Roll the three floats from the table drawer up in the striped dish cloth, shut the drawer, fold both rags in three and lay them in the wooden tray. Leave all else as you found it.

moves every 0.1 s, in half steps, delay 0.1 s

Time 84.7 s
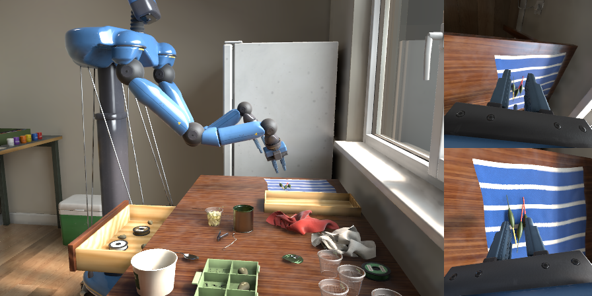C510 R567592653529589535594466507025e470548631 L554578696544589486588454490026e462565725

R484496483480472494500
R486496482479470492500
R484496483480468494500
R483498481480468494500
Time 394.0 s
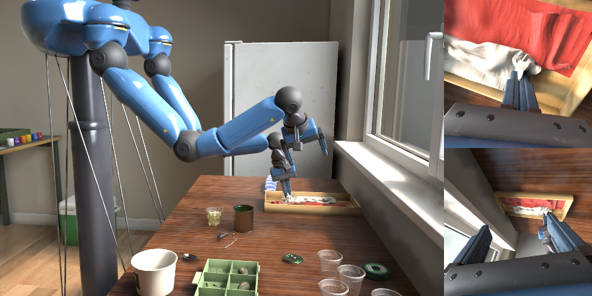C510 R568552523537577552407534515094e478541514 L567608597526596498404526508005e477556624

L499510503499502487500
L499510503500502491500
L499508503500500496500
hold
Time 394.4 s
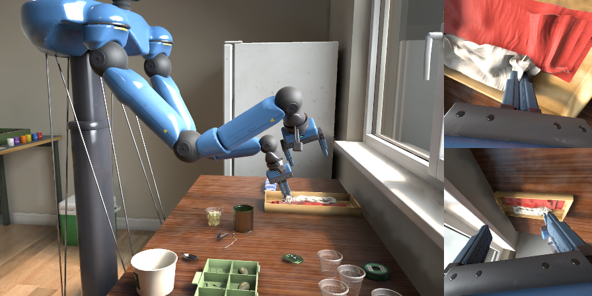C510 R568552523537577552407534515094e478541514 L567608597537593497408537508005e470560625

hold
hold
L501504502
L501500502500500500510
L504498500500500496509
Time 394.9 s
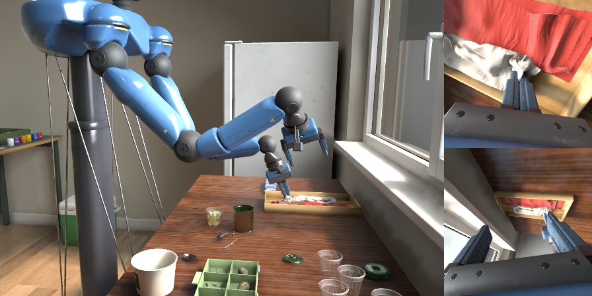C510 R568552523537577552407534515094e478541514 L567608597538593497408538508005e470560625

L507496501500500489516
L506496499500500485500
L504496498499500483518
L502494499498500481500
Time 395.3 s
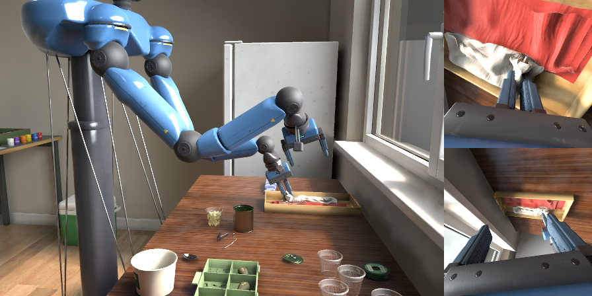C510 R568552523537577552407534515094e478541514 L568607597545589497411546508015e466562626

L501494502498500481511
L501496502498500481500
L500496500499500483503
L502498499499500487500
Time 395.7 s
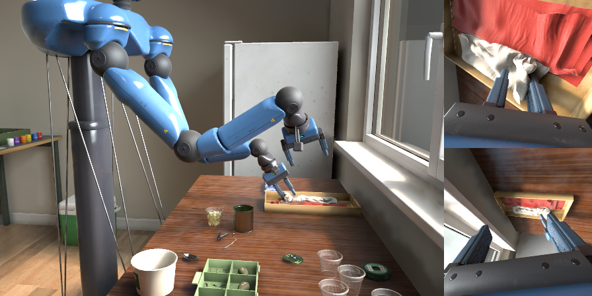C510 R568552523537577552407534515094e478541514 L569606597556583496418556507033e461564628

hold
L500504500499500498500
L500506500
hold
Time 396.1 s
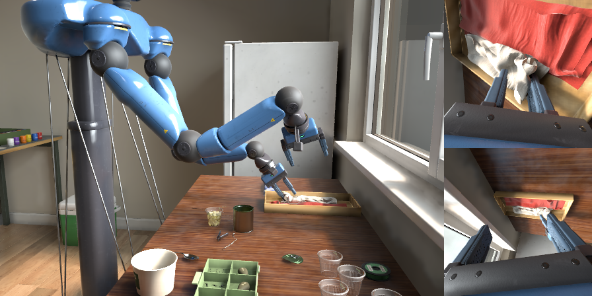C510 R568552523537577552407534515094e478541514 L569606597561579495421561507036e459565629

hold
L500504500500500500503
L498504501500500500504
L496504502501500502500
L495504502502500504508
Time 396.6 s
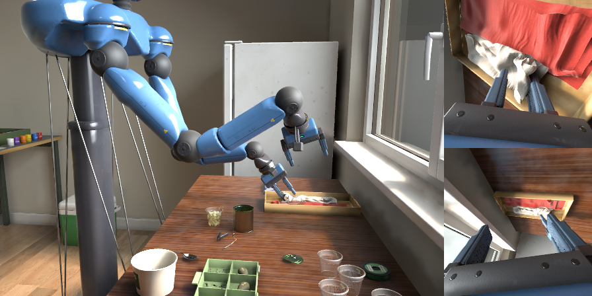C510 R568552523537577552407534515094e478541514 L569606597561579495421562507039e458565629

L492504501501502506500
L490506502501502506504
L491506504501500508500
L490506502500500511505
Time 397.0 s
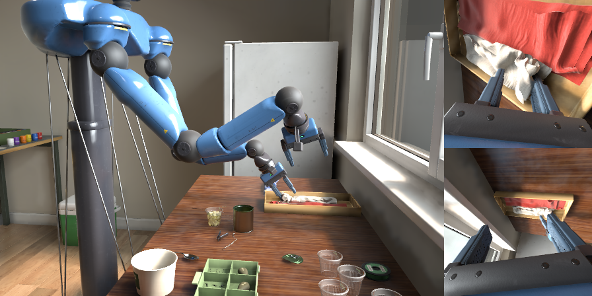C510 R568552523537577552407534515094e478541514 L568606597559581495420559508046e459565629

L490506502500500511500
L491506504500500511504
L491506504501502513500
L491508504501502513504
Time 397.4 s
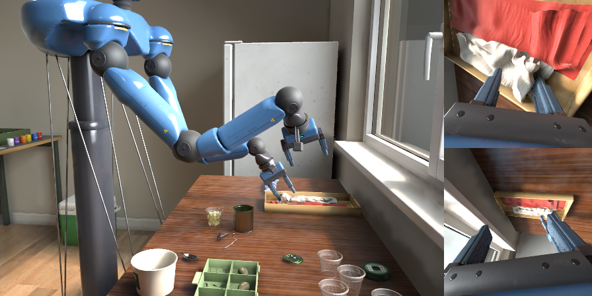C510 R568552523537577552407534515094e478541514 L566606598553585495416553508053e460564629

L493506503501500513500
L492508501502500514505
L492506501502502514500
L490508502502502514504
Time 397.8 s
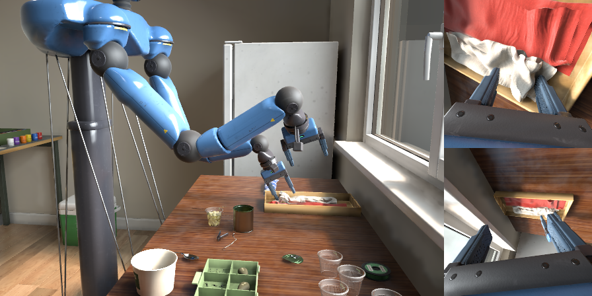C510 R568552523537577552407534515094e478541514 L564606598544590496411544509061e464563628

L490508502503500516500
L492508501503500516504
L493508503500500515500
L493508503500500515503
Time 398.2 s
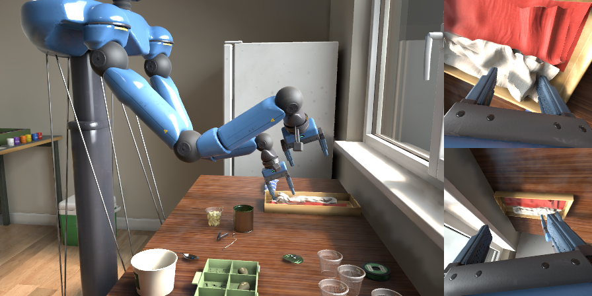C510 R568552523537577552407534515094e478541514 L563607598535594497407535510068e467561627

L493508503502502514500
L495508502503502512500
L496506502501500508500
L496506500501500506500
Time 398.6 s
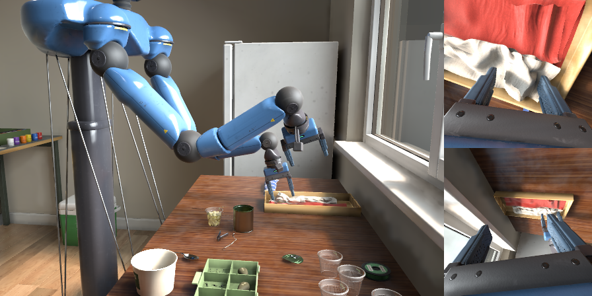C510 R568552523537577552407534515094e478541514 L562608599526597498404526511071e471559626

L496504500
hold
hold
hold
L498492501
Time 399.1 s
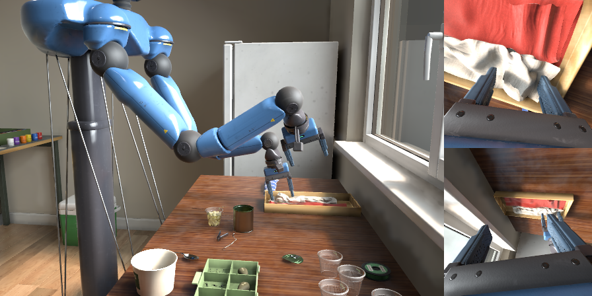C510 R568552523537577552407534515094e478541514 L562608599524597498404524511071e472559625

L500478500
L503464501
L508452499499500498500
L527450497498502490500
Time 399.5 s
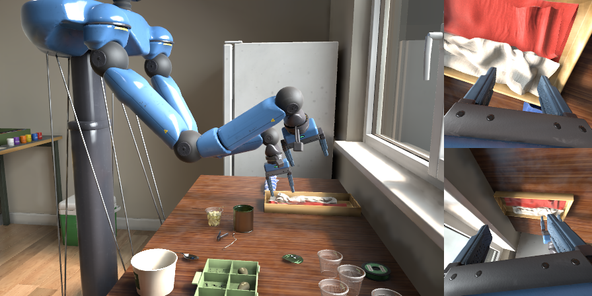C510 R568552523537577552407534515094e478541514 L562601599525597498404525511071e473558625

L546454495496502480500
L558466494494502476500
L564476491495504474500
L564488491496502476500
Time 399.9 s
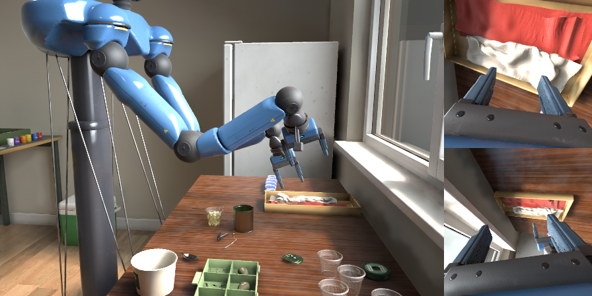C510 R568552523537577552407534515094e478541514 L573593597538592494408538512071e476557625

L565496493496502480500
L565500493496502480500
L565504493496500482500
L563508494497498484500
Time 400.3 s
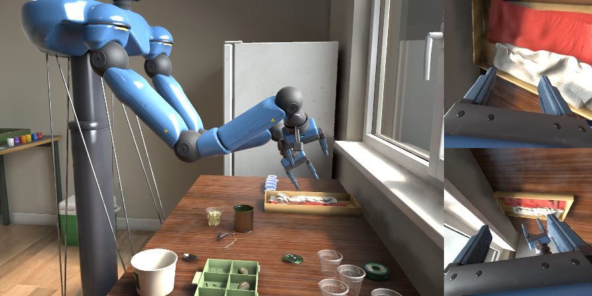C510 R568552523537577552407534515094e478541514 L587593595552585490416553511071e480554624

L558510494498498486500
L544510496499500487500
L530506498499500492500
L513504499
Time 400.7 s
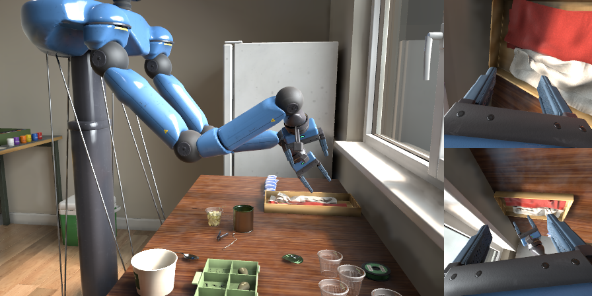C510 R568552523537577552407534515094e478541514 L599595594560580490421561510071e486550623

hold
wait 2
L500500500
R500504500
R500512500e500514500 L500498500e500512500
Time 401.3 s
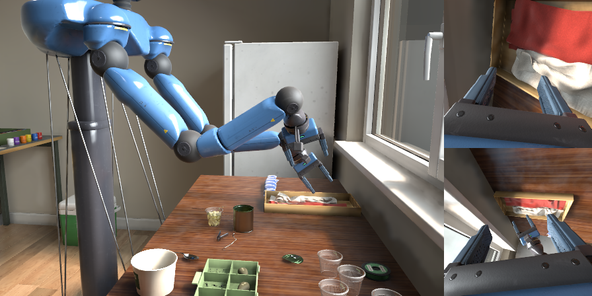C510 R568552523537577552407534515094e478542514 L600595594560579490422561510071e488549623

R498520501e500524500 Le500524500
R500526500e500530500 L500498500e502528499
R500530500e500532500 Le502530499
R500534500e500536500 Le504534498
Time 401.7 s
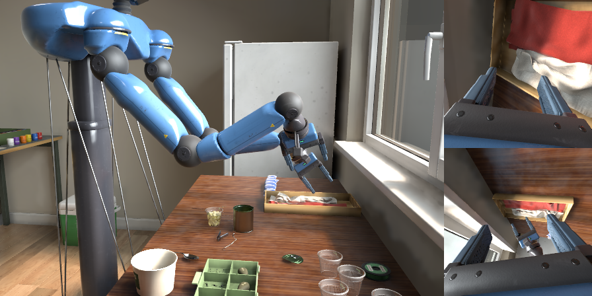C510 R568558523537577552407534515094e478548514 L600595594560579489422561510071e488555623

R500536500e500538500 Le504534498
R500534500e500536500 Le504532498
R498530501e500534500 Le504528498
R498526501e500530500 L500500500e504524498
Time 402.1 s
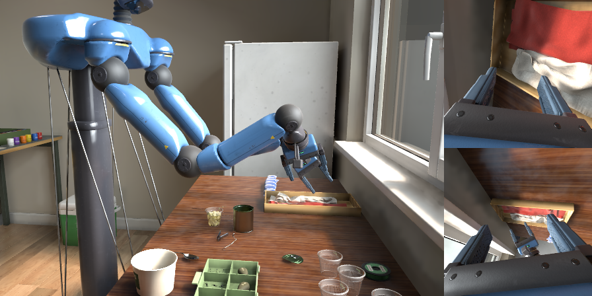C510 R568565523537577552407534515094e478554514 L600595594560579489422561510071e489561622

R500522500e500522500 Le504518498
R500514500e499514498 L500500500
hold
hold
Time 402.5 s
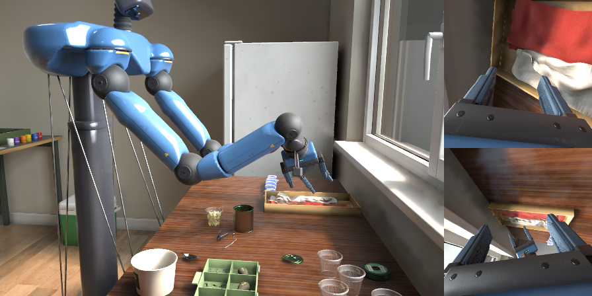C510 R568570523537577552407534515094e478559514 L600595594560579489422561510071e489565622

hold
hold
L500500496500500500497
L504500489
L508500483503500501500
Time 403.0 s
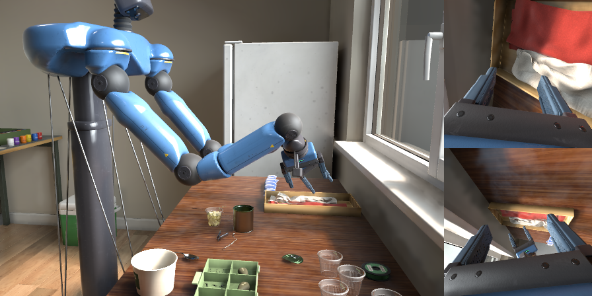C510 R568570523537577552407534515094e478559514 L600595593560579489422561510071e490565622

L508502479503500503492
L509502476
L509504476503498501492
L507504475503498501500
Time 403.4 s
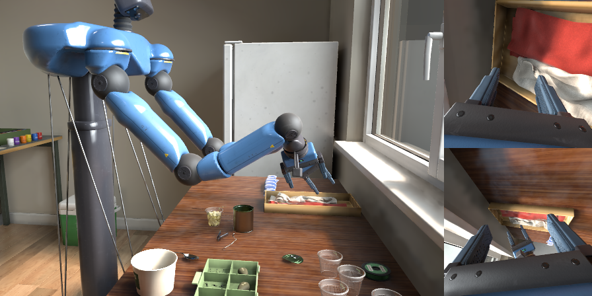C510 R568570523537577552407534515094e478559514 L602596589559580491421560511061e492562619

L505504476501500502492
L502506479501500502500
L500506480500500500492
L496512480500500500500
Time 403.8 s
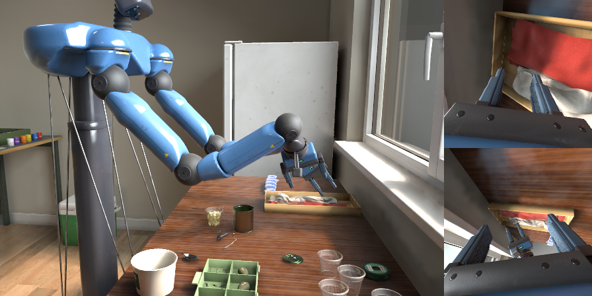C510 R568570523537577552407534515094e478559514 L603597584558581493420559511038e494559616

L496518480500500500492
L495524483
L496524486500500500492
L497522493
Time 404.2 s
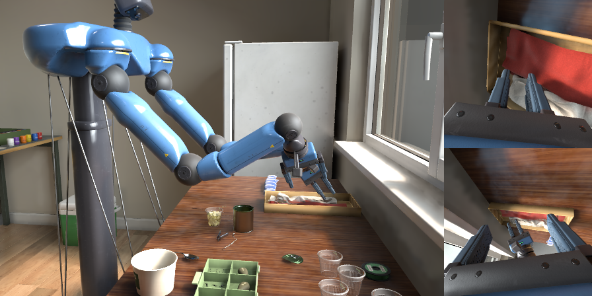C510 R568570523537577552407534515094e478559514 L602602580558581493420559511022e494558614

L499518498500500500492
L501516502
L503510501500500500495
L500504500
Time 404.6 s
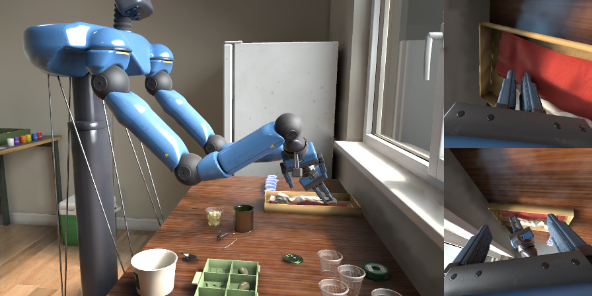C510 R568570523537577552407534515094e478559514 L602605579558581493420559511013e494558614

L500500500500500500497
L499500503
L501498506
L502498510
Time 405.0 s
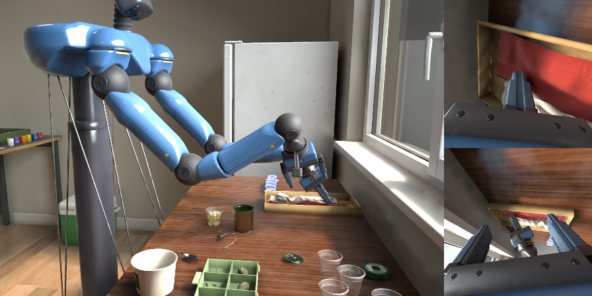C510 R568570523537577552407534515094e478559514 L602606579558581493420559511000e494558614

L504498514
L503500516
L504500518
L504498518
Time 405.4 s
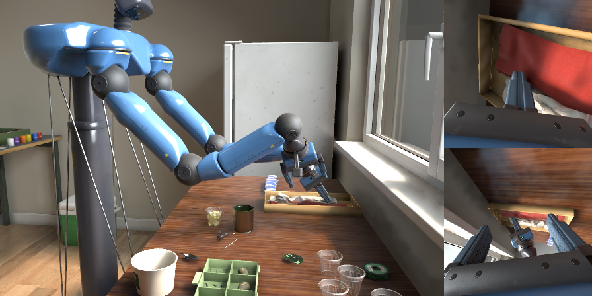C510 R568570523537577552407534515094e478559514 L603606582558581493420559511000e494559615

L504498520
L504498520
L504496518
L504494518
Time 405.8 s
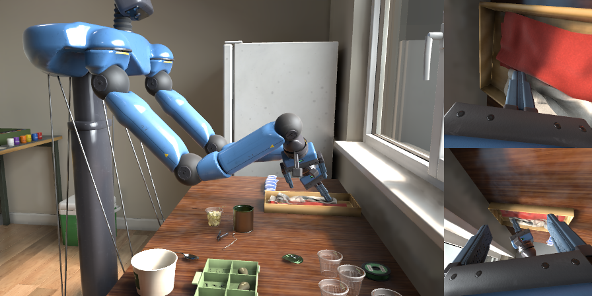C510 R568570523537577552407534515094e478559514 L604605587558581493420559511000e495559617

L504494520
L504496520
L504498518
L505498517
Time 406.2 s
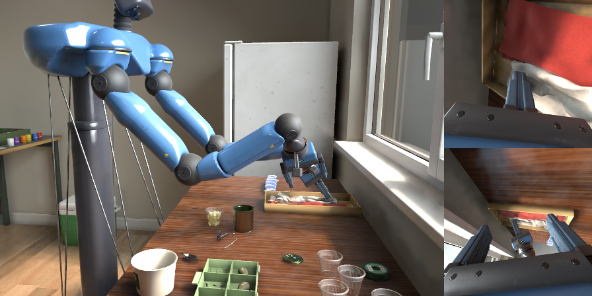C510 R568570523537577552407534515094e478559514 L605605590558581493420559511000e495559619

L505498517
L505498517
L502500514
L502498510
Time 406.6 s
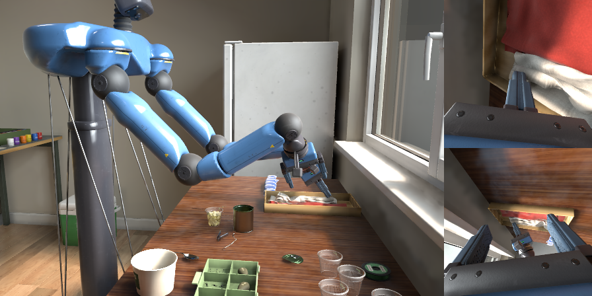C510 R568570523537577552407534515094e478559514 L606604594558581493420559511000e496559621

L501498508
hold
hold
hold
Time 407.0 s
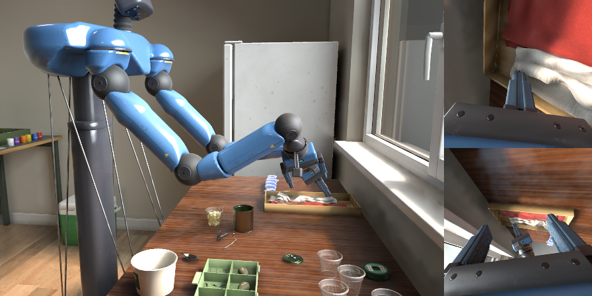C510 R568570523537577552407534515094e478559514 L607604596558581493420559511000e496559621

L499496498
L499492494
L500490489
L501494487
L501500487
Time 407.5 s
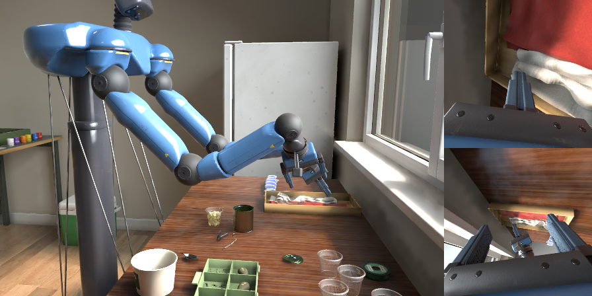C510 R568570523537577552407534515094e478559514 L607603595558581493420559511000e496559621

L500506489
L499512492
L500514496
L500512500
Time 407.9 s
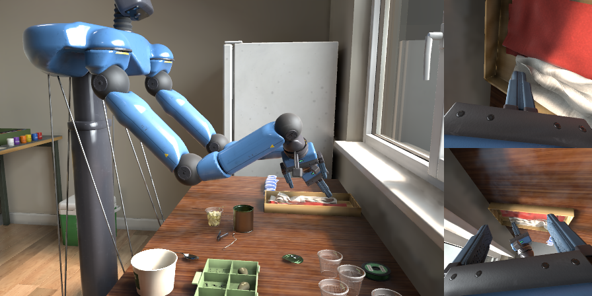C510 R568570523537577552407534515094e478559514 L607605592558581493420559511000e496558620

L500510500
L501508502
L502504504
L501502508
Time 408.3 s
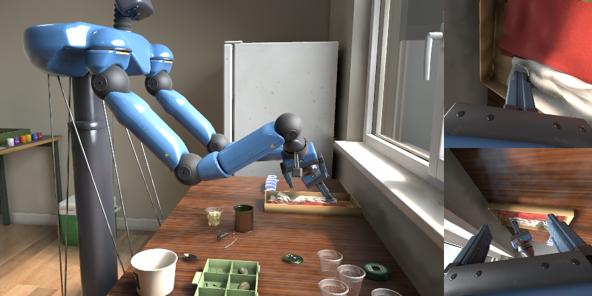C510 R568570523537577552407534515094e478559514 L607607592558581493420559511000e496558620

L502502510
L502502510
L504500509
L504498509
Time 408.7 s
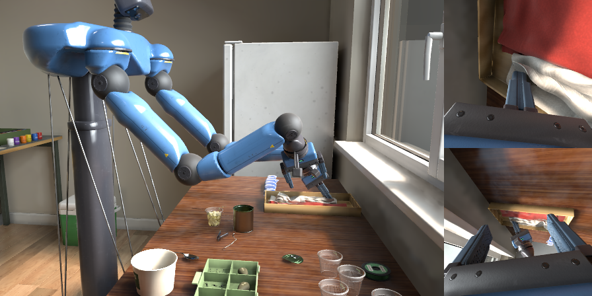C510 R568570523537577552407534515094e478559514 L608608594558581493420558511000e497558620

L505498511
L505500511
L504500509
L503500507
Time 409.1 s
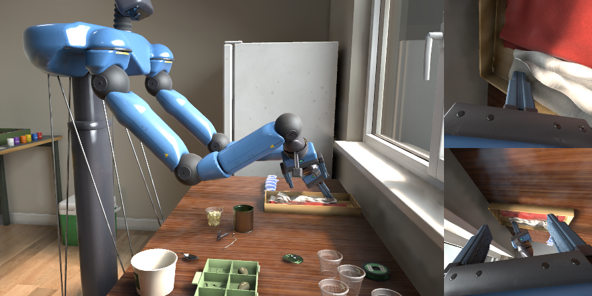C510 R568570523537577552407534515094e478559514 L609608597558581493420559511000e498558622

L502498505
hold
L500500500
hold
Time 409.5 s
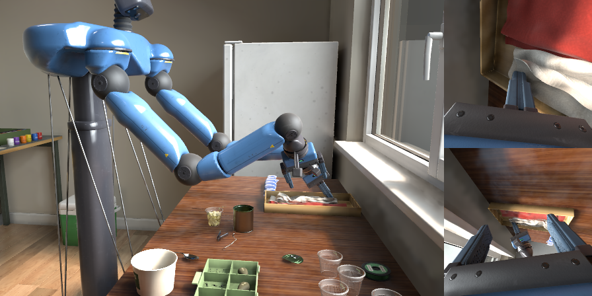C510 R568570523537577552407534515094e478559514 L609608598558581493420559511000e498557622

hold
L499500498
L498500496
L498502495
L498504496
L499506498
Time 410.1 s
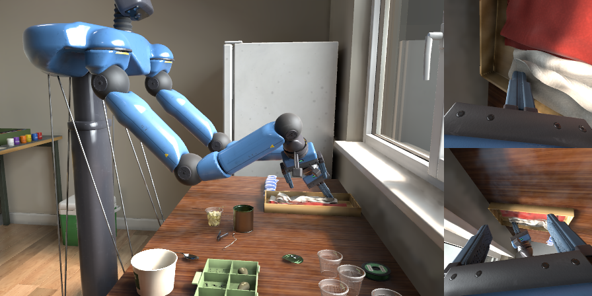C510 R568570523537577552407534515094e478559514 L609608597558581493420559511000e498557621

L500506500
L502506499
L504504498
L505504498500500500500
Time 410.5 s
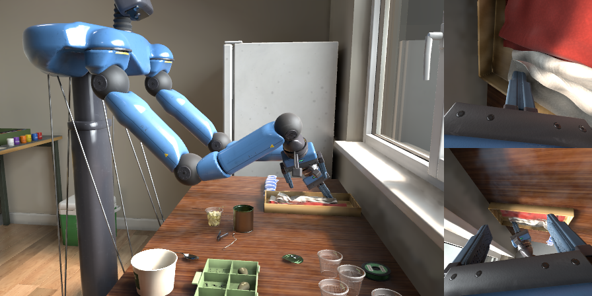C510 R568570523537577552407534515094e478559514 L610609596558581493420559511000e498557621

L507504497
L508502494
L510502493500500500500
L512504493
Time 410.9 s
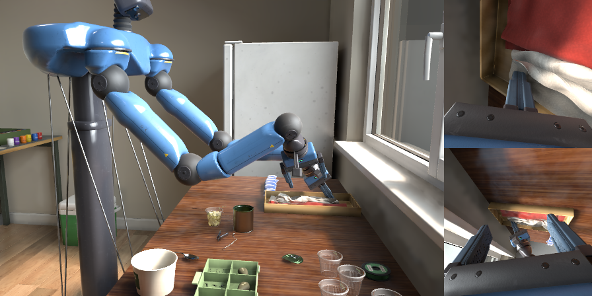C510 R568570523537577552407534515094e478559514 L611609596558581493420559511000e500555621

L511502495499500498500
L511502495
L511502495
L511504495
